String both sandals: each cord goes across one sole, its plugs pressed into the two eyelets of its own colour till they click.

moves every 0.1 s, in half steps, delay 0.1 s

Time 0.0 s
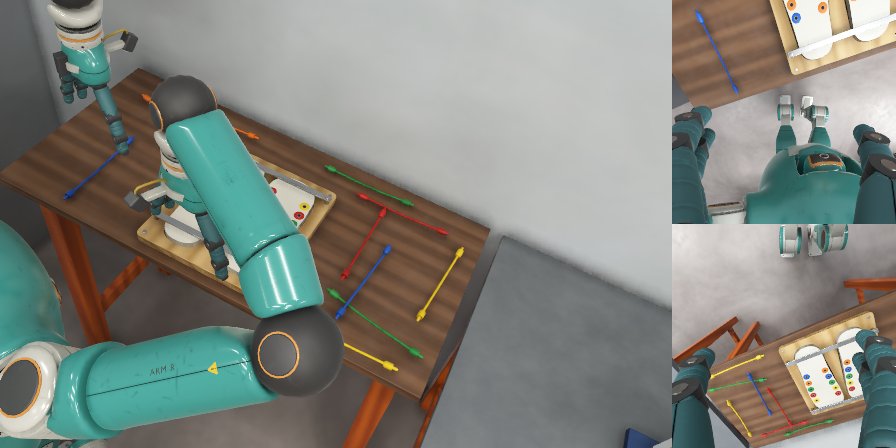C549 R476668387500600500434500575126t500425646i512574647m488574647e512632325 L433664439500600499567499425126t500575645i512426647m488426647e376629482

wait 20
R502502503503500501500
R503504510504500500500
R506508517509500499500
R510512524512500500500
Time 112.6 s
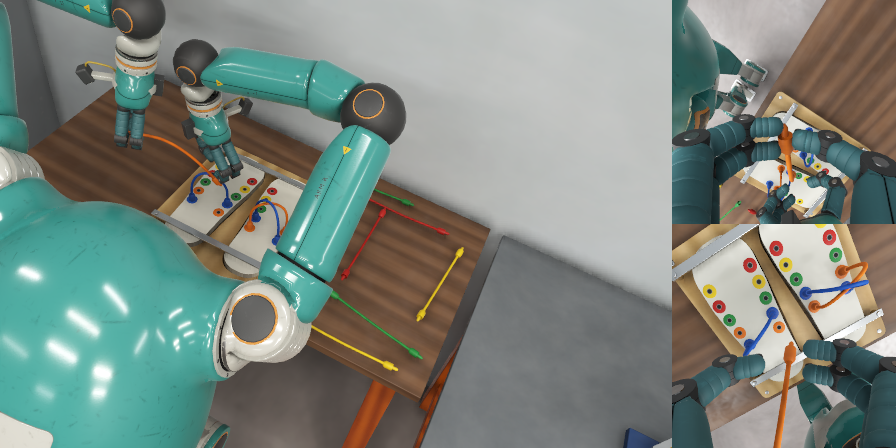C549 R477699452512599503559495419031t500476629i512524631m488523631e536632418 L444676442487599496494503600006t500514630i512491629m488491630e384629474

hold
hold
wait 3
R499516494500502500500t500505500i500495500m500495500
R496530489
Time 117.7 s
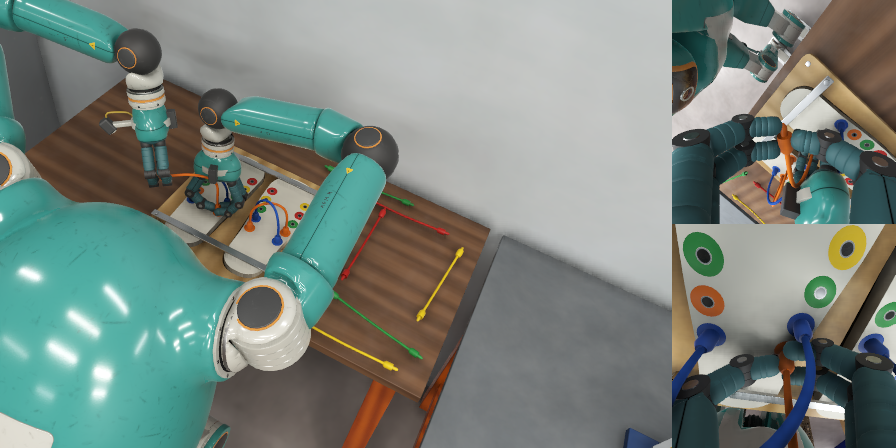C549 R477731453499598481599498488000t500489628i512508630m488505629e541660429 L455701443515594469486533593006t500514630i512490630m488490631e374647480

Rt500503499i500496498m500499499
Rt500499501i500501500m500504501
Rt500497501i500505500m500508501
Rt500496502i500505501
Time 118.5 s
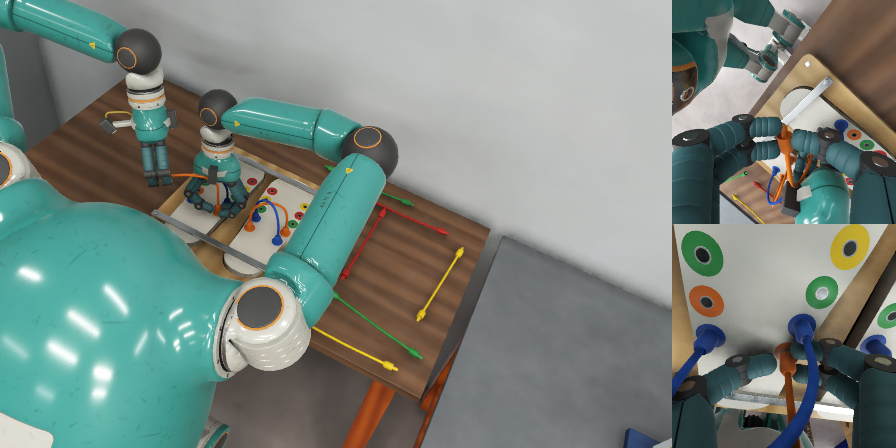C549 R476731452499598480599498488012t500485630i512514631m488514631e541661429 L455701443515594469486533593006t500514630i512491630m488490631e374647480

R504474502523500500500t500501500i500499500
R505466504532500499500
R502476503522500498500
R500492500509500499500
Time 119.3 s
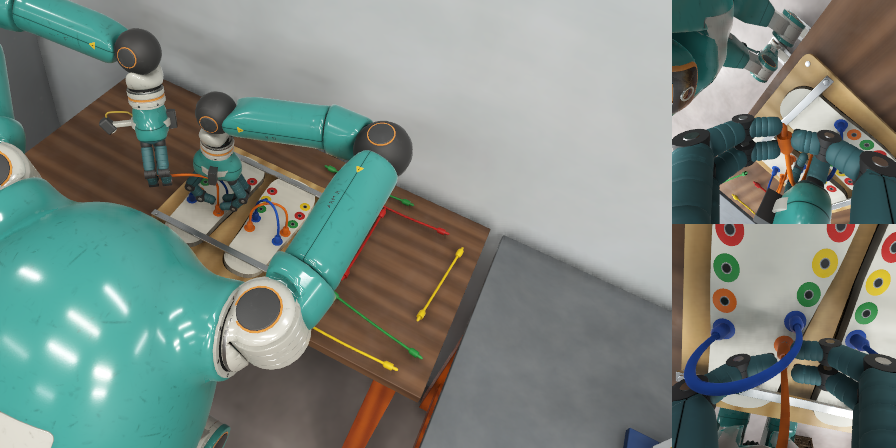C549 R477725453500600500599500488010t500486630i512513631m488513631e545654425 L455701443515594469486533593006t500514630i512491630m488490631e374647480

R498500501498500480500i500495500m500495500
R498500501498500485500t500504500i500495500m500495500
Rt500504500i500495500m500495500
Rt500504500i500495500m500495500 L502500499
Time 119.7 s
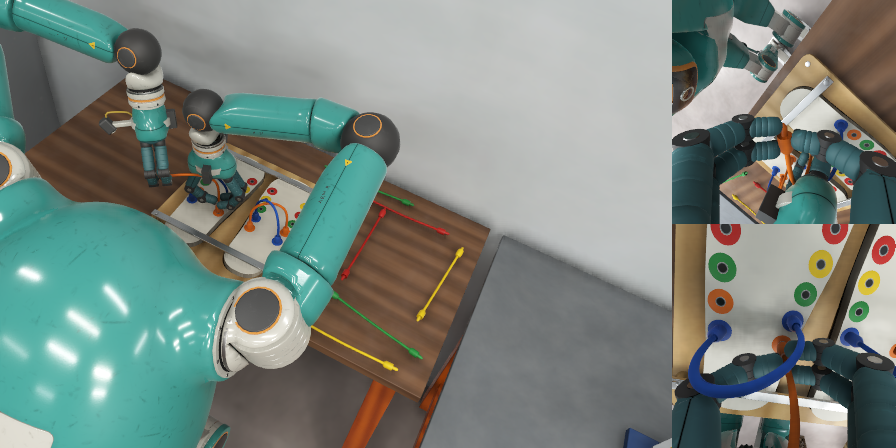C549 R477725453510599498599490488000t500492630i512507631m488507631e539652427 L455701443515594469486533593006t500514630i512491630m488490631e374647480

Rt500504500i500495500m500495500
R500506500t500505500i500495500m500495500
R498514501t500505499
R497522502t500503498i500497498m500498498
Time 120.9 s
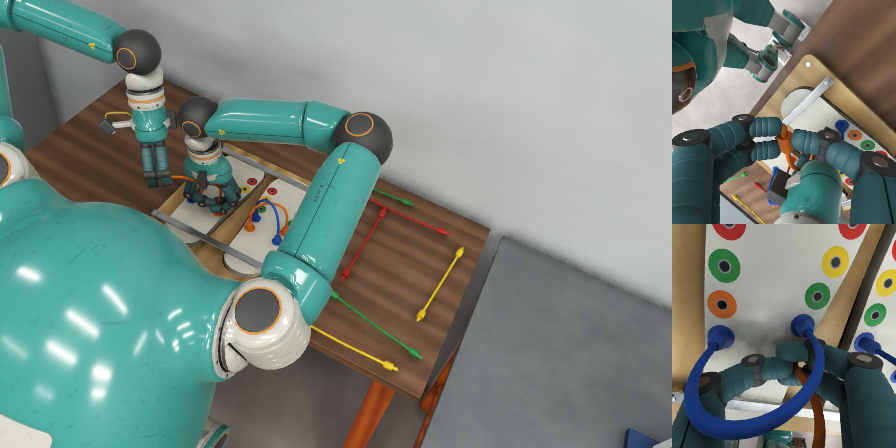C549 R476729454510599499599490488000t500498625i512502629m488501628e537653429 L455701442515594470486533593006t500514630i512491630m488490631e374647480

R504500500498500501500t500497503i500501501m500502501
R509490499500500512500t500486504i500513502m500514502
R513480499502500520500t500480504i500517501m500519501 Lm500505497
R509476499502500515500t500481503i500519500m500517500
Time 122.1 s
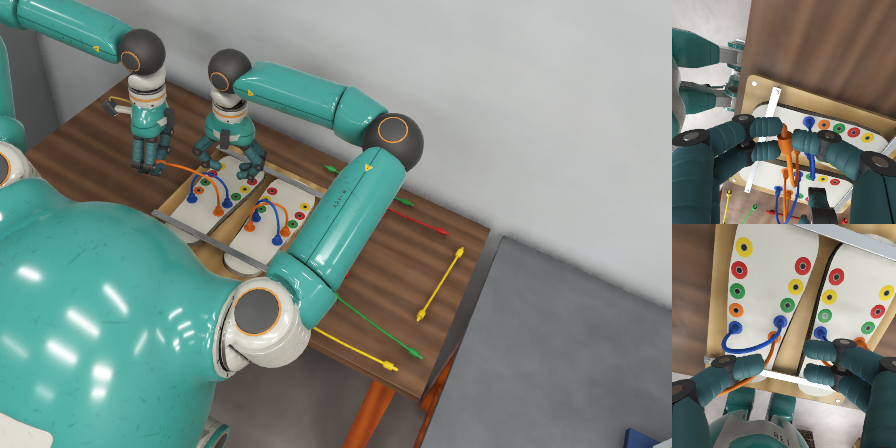C549 R484706458499600500599501484032t500475629i512523630m488524630e548646419 L450704456504600492527507596006t500514630i512491630m488491630e376646481

R548494494499508498500 L519508563508566502500
R524496497 L527512561501566497500e516516511
R506500499 L534520557495566496500
L543534540488562491500
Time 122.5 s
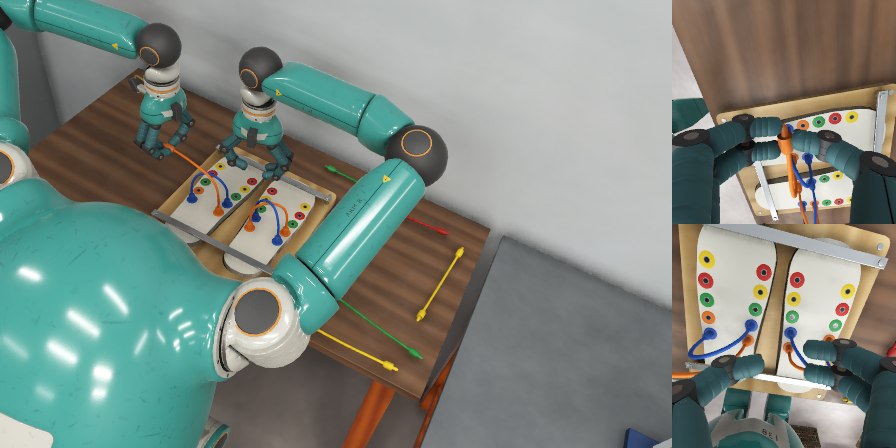C549 R495704457500600499598500479032t500475629i512523630m488524630e555645413 L454707469501600499569501573006t500514630i512491630m488491630e380649483

L550550521478556487500
L553554510475550482500
L548554506477544481500
L540544504482536483500
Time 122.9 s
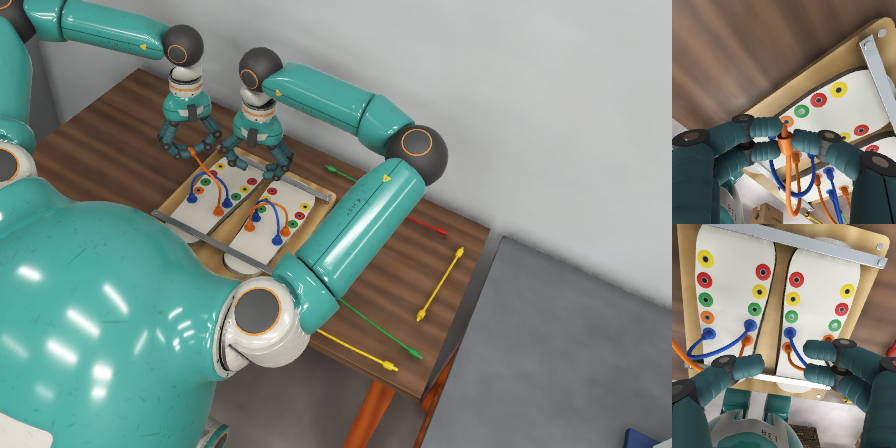C549 R495704457500600499598500479032t500475629i512523630m488524630e555644413 L464716475506598483593501537006t500514630i512491630m488491630e386658488

L529532501487526487500
L516516500493514492500
hold
L500500500
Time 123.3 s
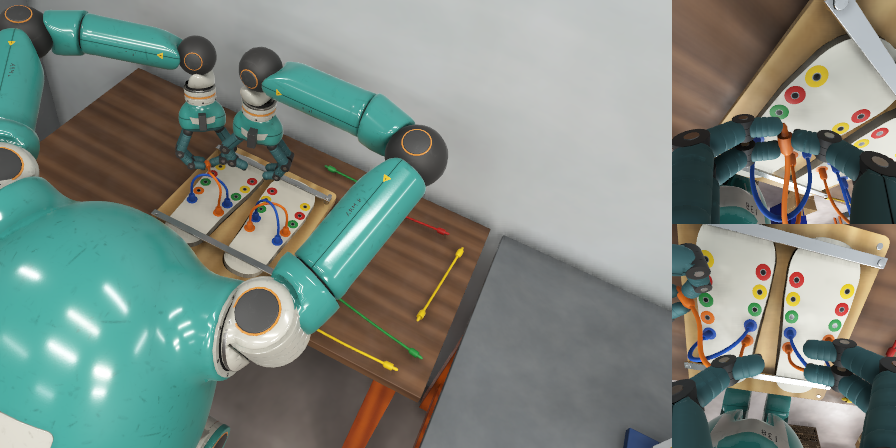C549 R495704457500600499598500479032t500475629i512523630m488524630e555644413 L471723475511595471598494518006t500514630i512491630m488491630e390666490

hold
Rt500496500i500504500m500504500 Lt500495497i500504498m500504498
Rt500495500i500506500m500505500 L500500500500496500500t500498499i500501499m500501499
Ri500505500 L500498500t500501500i500499500m500499500
L500498500498496501500t500502500i500498500m500498500
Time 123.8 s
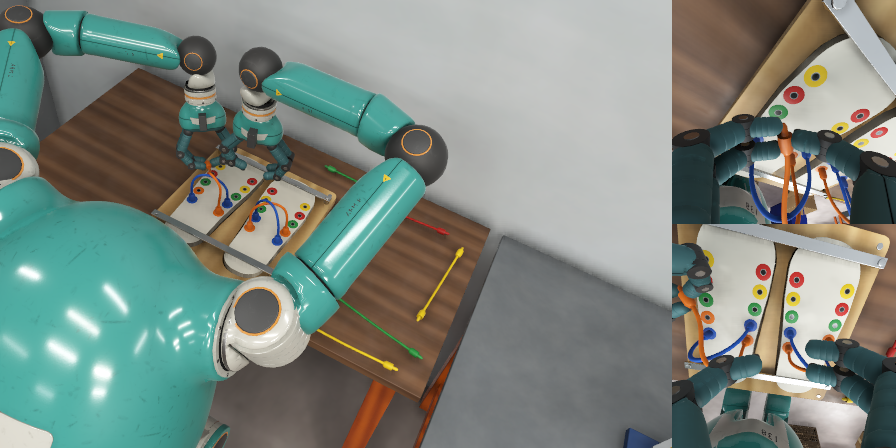C549 R495704457500600499598500479037t500472629i512526631m488527631e555644413 L471723475511595471598494519006t500514630i512490630m488490630e389666490

Lt500503500i500497500m500497500
Lt500504500i500494500m500495500
R497500499501498502500 L499498503t500510501i500488500m500488500
R482500501502486508500 L492488519500502500500t500508500
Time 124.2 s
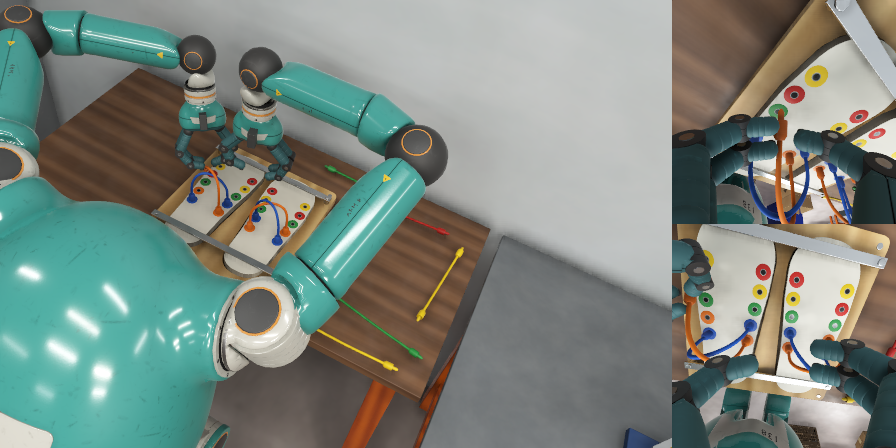C549 R495704457500600499598500479042t500470629i512529631m488529631e555644413 L471723475511595471598495521013t500517630i512487630m488487630e389666490

R464500503505470516500 L482474536503502501500
R445500503510456524500 L464460549505498501500e470474490
R434500503513448529500 L446454549508494505500
R429500503517442532500 L424454537512486509500i500499500
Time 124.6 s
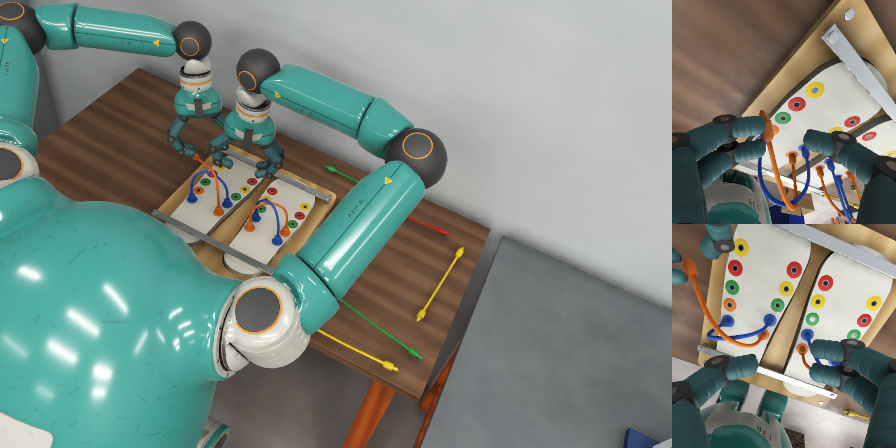C549 R487704458489599503599511500042t500470629i512529631m488529631e556648414 L466718482511596473598495520031t500525630i512477630m488477630e386663489

R428500504521442532500 L409458520519480512500
R426500505525442529500 L405462513522478513500
R425500503527444530500 L408464511520478514500
R427502502532446530500e499546514 L419468509518480510500
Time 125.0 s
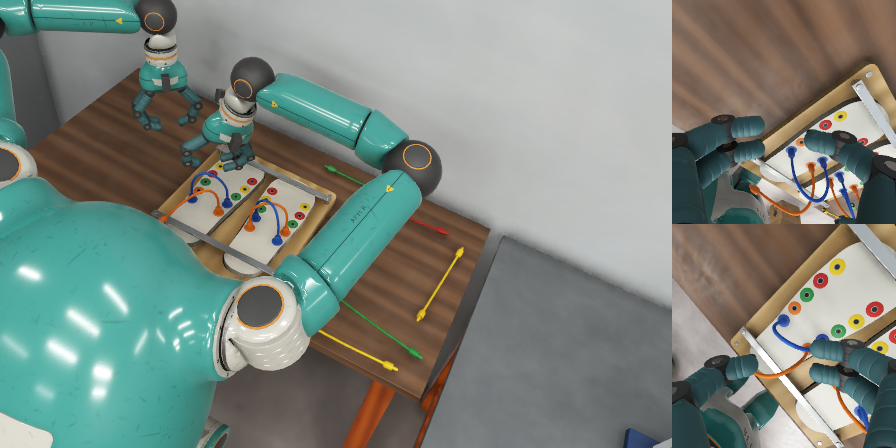C549 R471703458465593507585529544042t500470629i512529631m488529631e556657418 L448709488506599486594499533032t500526630i512476630m488477630e371657482

R429502503534448529500e497544514 L431474506514484508500
R437510503533456524500 L448480506511488507500
R450524502527466518500 L461486505508490505500
R473532502516480511500 L480492502504494502500
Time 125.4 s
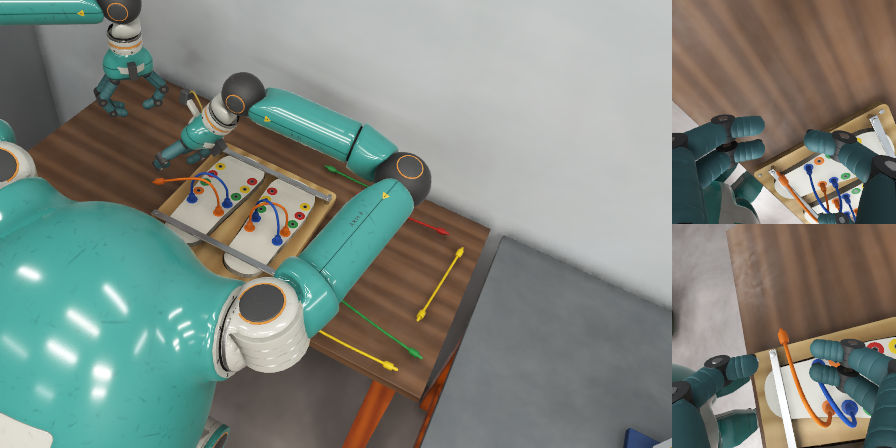C549 R455704459443582511555527579042t500470629i512529631m488529631e555667421 L432703490501600498590500545032t500525630i512476630m488477630e359654475

R490536499
R499524498501500502500
hold
hold
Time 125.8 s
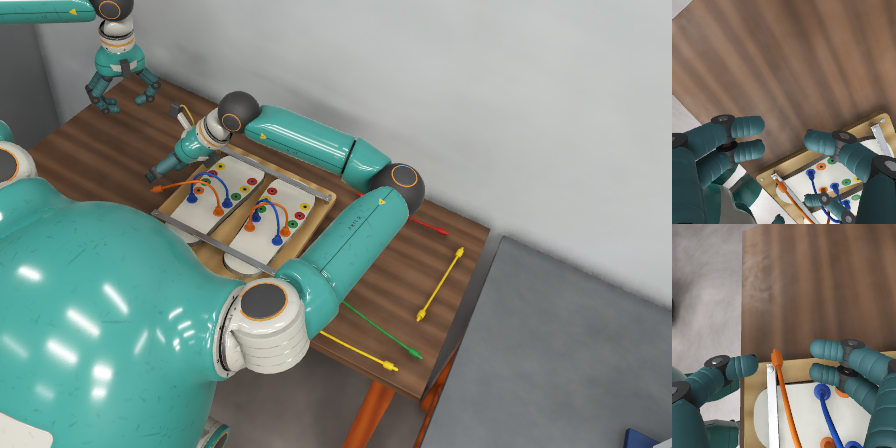C549 R451710459438578512546524585042t500470629i512529631m488529631e555673422 L429702490500600500588500547032t500525630i512476630m488477630e357654474

hold
hold
hold
hold
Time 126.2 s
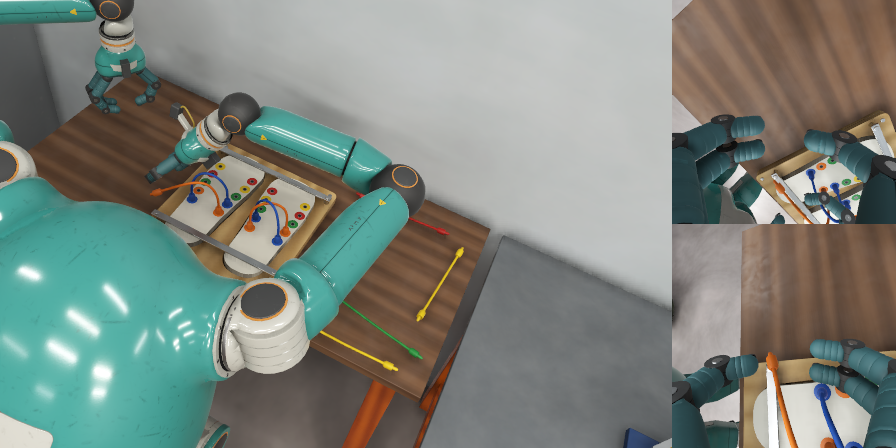C549 R451710459438578512546524585042t500470629i512529631m488529631e555673422 L429702490500600500588500547032t500525630i512476630m488477630e357654474

hold
hold
hold
hold
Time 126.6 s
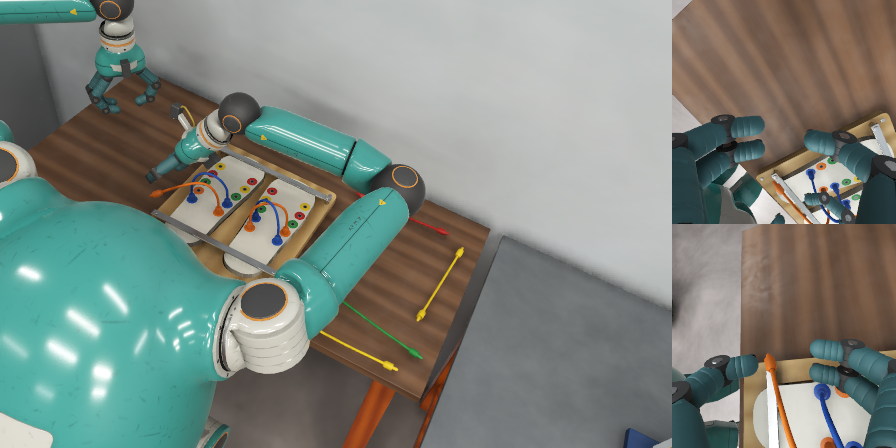C549 R451710459438578512547524585042t500470629i512529631m488529631e555673422 L429702490500600500588500547032t500525630i512476630m488477630e357654474

R495510491500492496500t500507500i500495500m500495500
R489520481500486493500
R485526474499482491500i500495500m500495500
R486530473499480491500i500495500m500495500
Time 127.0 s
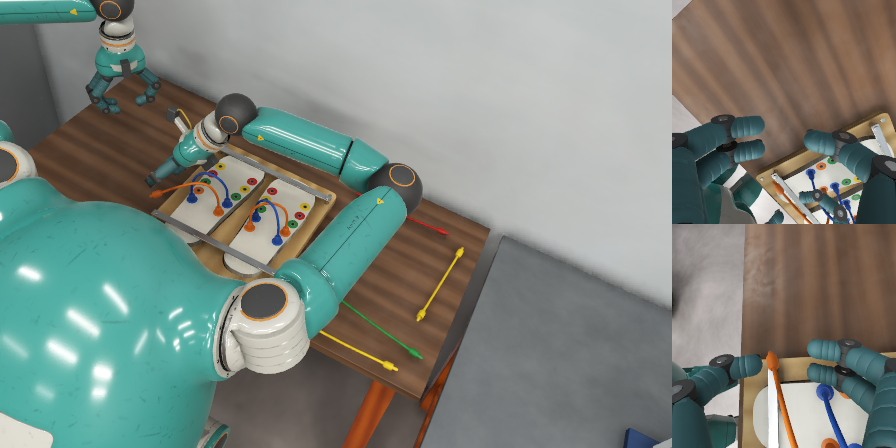C549 R450712457440579509543522588034t500475629i512526631m488526631e554674423 L429702490500600500588500547032t500525630i512476630m488477630e357654474

R490530480499484491500i500495500m500495500
R493528488500490496500t500501500i500495500m500495500
R497522495501494497500t500502500i500495500m500495500
R498518497499496498500t500503500i500495500m500495500
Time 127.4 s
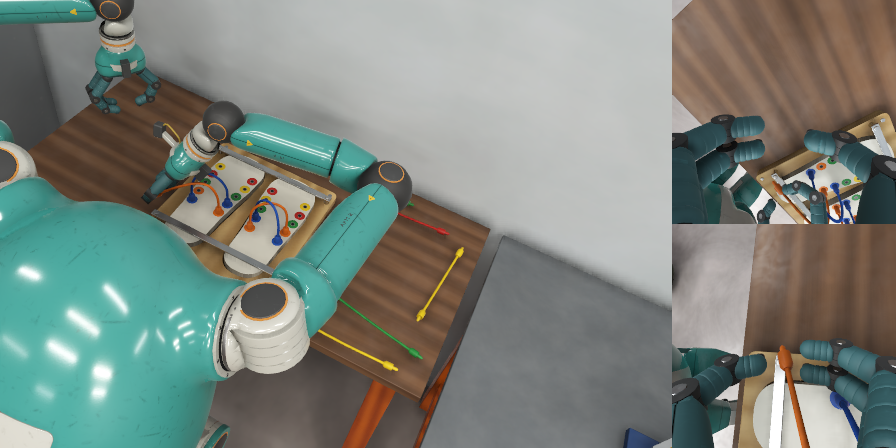C549 R448719453444583502534520592026t500477629i512520630m488520630e551676425 L429702490500600500588500547032t500525630i512476630m488477630e357654474

Rt500504500i500495500m500495500
Rt500504500i500495500m500495500
Rt500504500i500495500m500495500
Rt500504500i500495500m500495500
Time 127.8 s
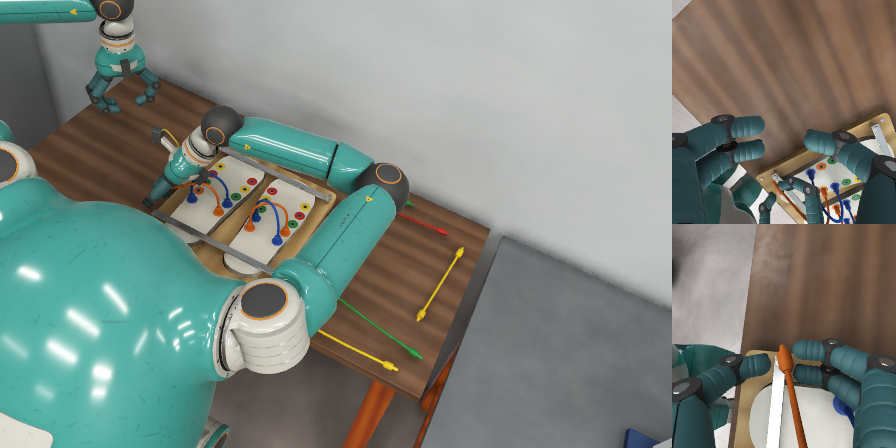C549 R447721452444583501532521592016t500481630i512515631m488514631e550677426 L429702490500600500588500547032t500525630i512476630m488477630e357654474

Rt500504500i500495500m500495500
Rt500504500i500495500m500495500
Rt500502500i500495500m500498500
Rt500500499i500500499
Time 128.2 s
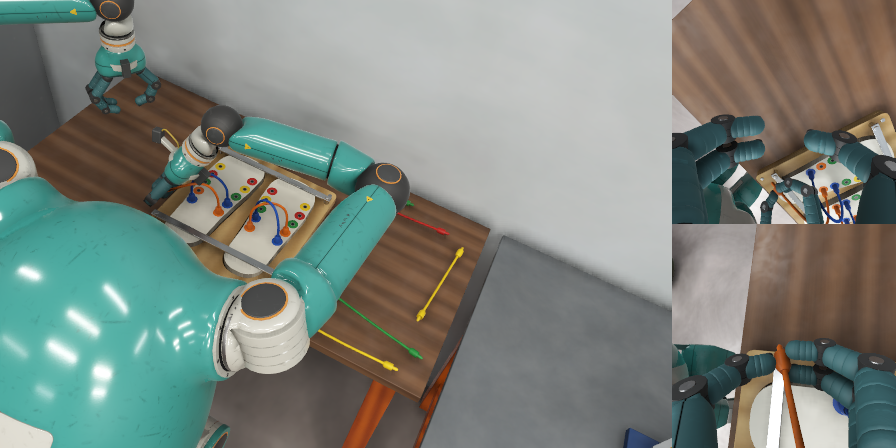C549 R447721452444583501532521592007t500485630i512509631m488509631e550677426 L429702490500600500588500547032t500525630i512476630m488477630e357654474

Rt500503498i500499499m500497498
Rt500506496i500498498m500495497
R501500502499502498500t500507496i500496498m500494496
R514496515488514491500
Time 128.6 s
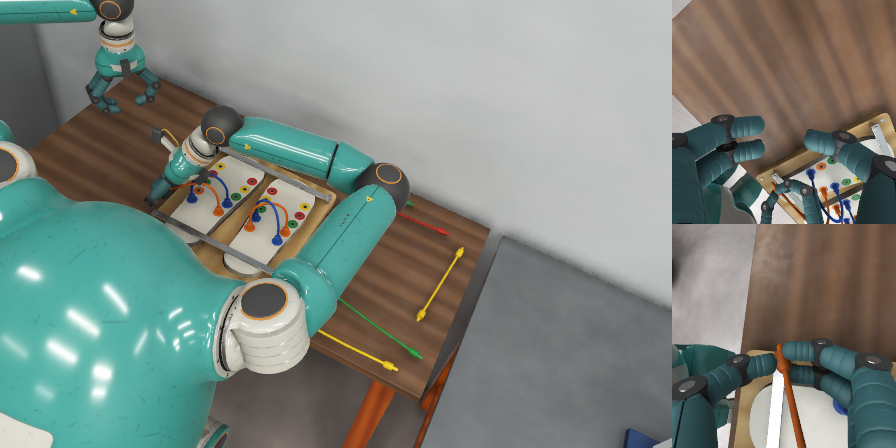C549 R447721452444583501532521592004t500486629i512507630m488509631e550677426 L429702490500600500588500547032t500525630i512476630m488477630e357654474

R526492531477528481500t500507497i500497499m500493497
R534488545470538474500e472454515
R537486550465546470500m500492497e462448518 Le499496498
R539484553466550467500m500491496 L500498500
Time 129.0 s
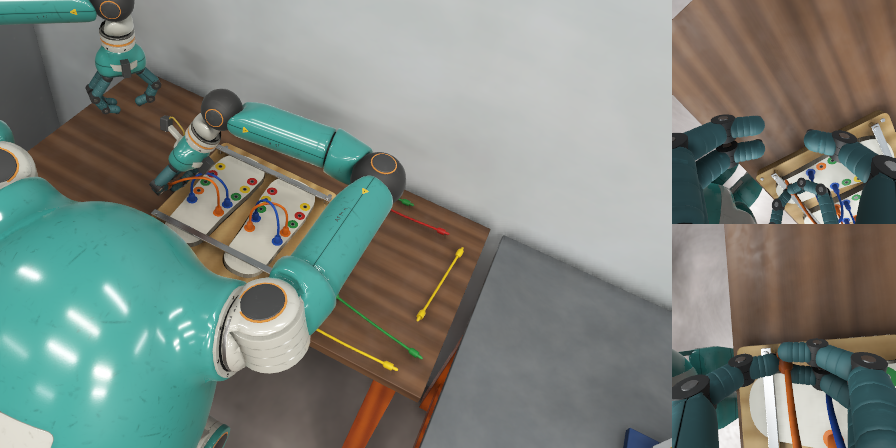C549 R453720458455589497551529581001t500488629i512503628m488509631e546671428 L429702490500600500588500547032t500525630i512476630m488477630e357654474

R541484552470550466500
R541486552474552464500
R538488547477552462500
R528498527481552460500
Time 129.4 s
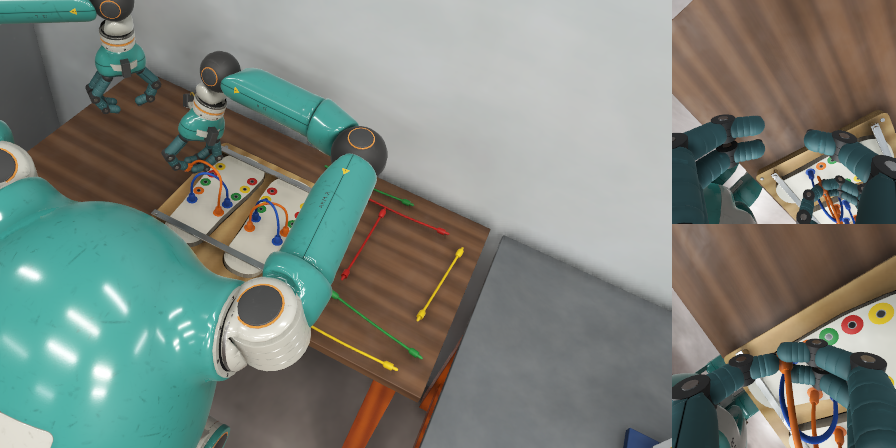C549 R462717469475596488584528547001t500488629i512503628m488509631e536662432 L429701490500600500588500547032t500525630i512476630m488477630e357653474

R519510505483552461500
R509522483486550462500
R501532471490544464500
R495536473493530474500i500500501m500491495
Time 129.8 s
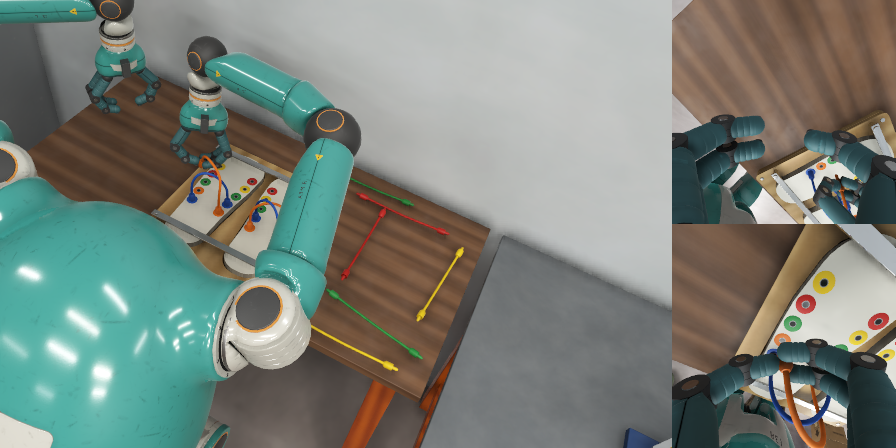C549 R467719471497598479600505508001t500488629i512503628m488509631e525658434 L429701490500600500588500547032t500525630i512476630m488477630e357653474

R493530481498516485500
R496518489
R498506497500502500500t500505497i500501502
Rt500504497i500502502m500493496
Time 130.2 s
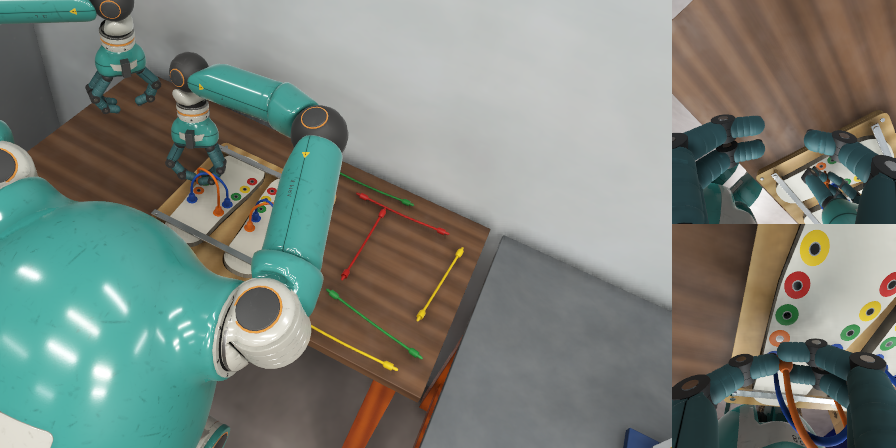C549 R466725467507597476599491492001t500488629i512503629m488509631e521658435 L429701490500600500588500547032t500525630i512476630m488477630e357653474

R500500500
R500502500
R498508501496500500500
R498516504494500501500
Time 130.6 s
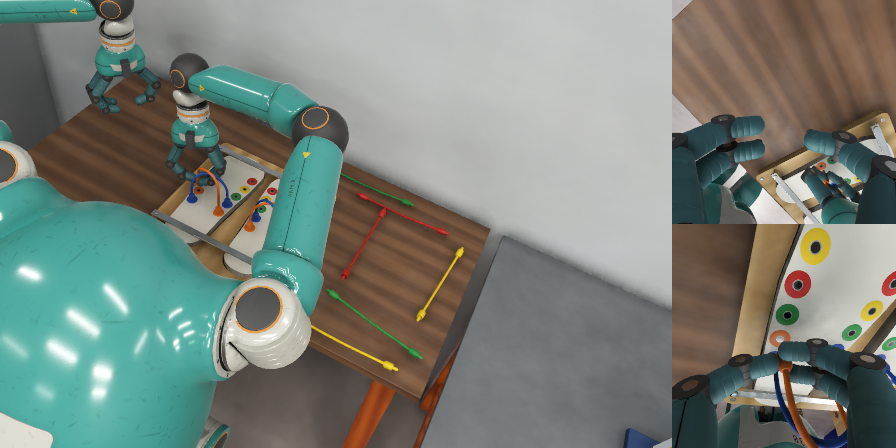C549 R466725467506597476599492492001t500488629i512504630m488508631e521659435 L429701490500600500588500547032t500525630i512476630m488477630e357653474

R499518498496500500500e490504503
R500514493e500500500
R500510496
R498510501 L500500500
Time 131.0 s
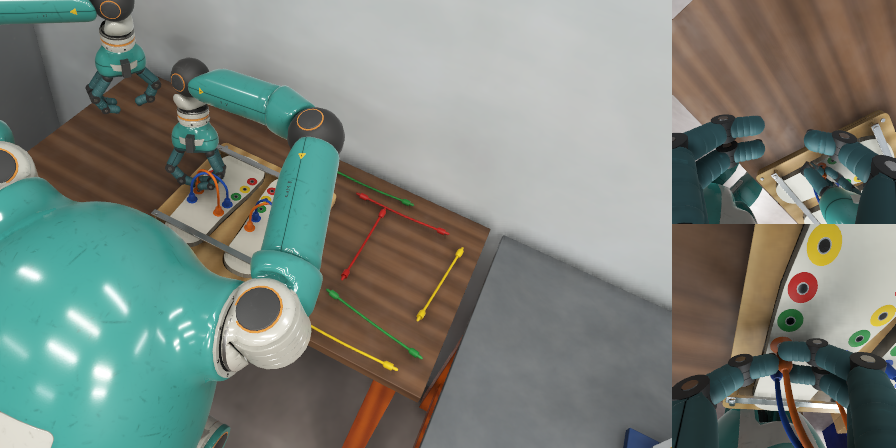C549 R466729466506596473599492492001t500488629i512504629m488508631e520660436 L429701490500600500588500547032t500525630i512476630m488477630e357653474

R498514501
R498514501t500505498i500501500m500493497
Rt500506498i500499500m500492497
Rt500506497i500499499
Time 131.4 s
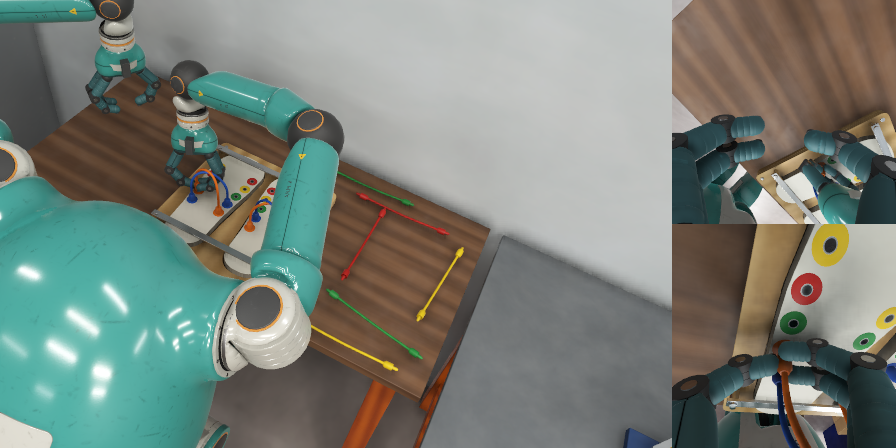C549 R465730467506596473599492492001t500488629i512504629m488508629e519661436 L429701490500600500588500547032t500525630i512476630m488477630e357653474

hold
hold
Rt500503499i500499500m500496499
Rt500500501i500500501m500499500
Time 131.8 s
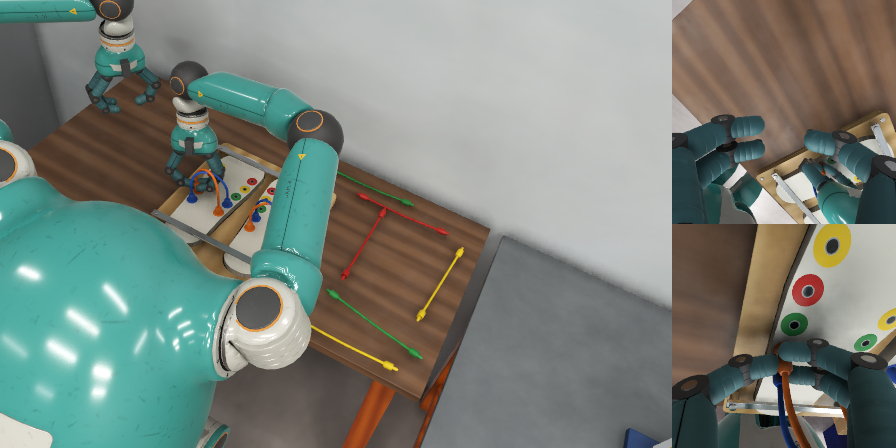C549 R465730467506596473599492492001t500488629i512504629m488508630e519661436 L429701490500600500588500547032t500525630i512476630m488477630e357653474

Rt500498500i500502500m500501500
Rt500497500i500503500m500502500
Rt500497500i500504501m500502500
Rm500502500
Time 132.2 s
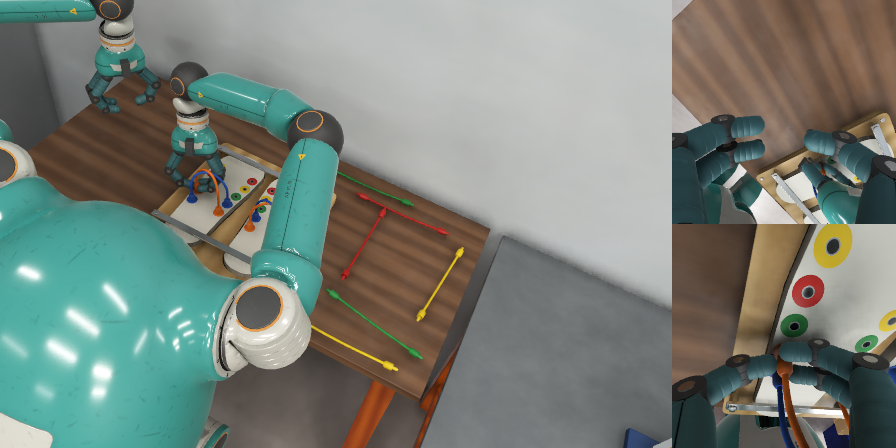C549 R465731467506596473599492492005t500485629i512505628m488510630e519662436 L429701490500600500588500547032t500525630i512476630m488477630e357653474

Rt500500499i500503501
Rt500501500
R500498500503500501500
R501492502508500502500
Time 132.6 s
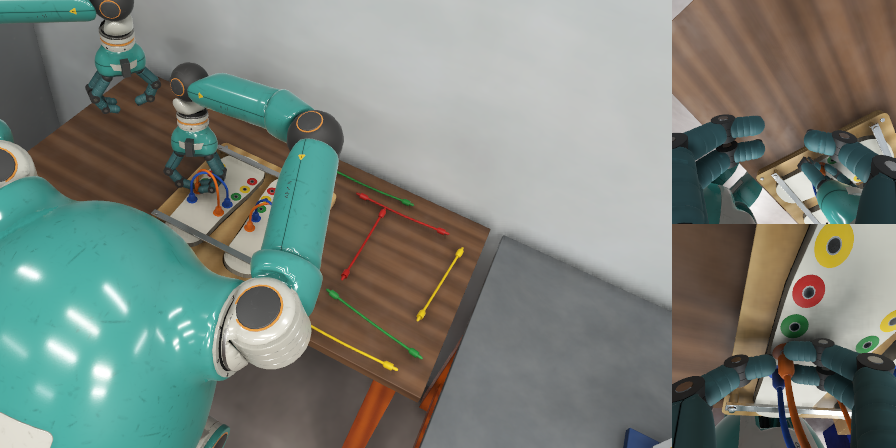C549 R465731466506596473599492492008t500485629i512508630m488512630e519662436 L429701490500600500588500547032t500525630i512476630m488477630e357653474

R501480502524500504500t500501500
R503472501543500509500i500499500
R502474499540500508500
R502486499519500505500i500504500m500501500
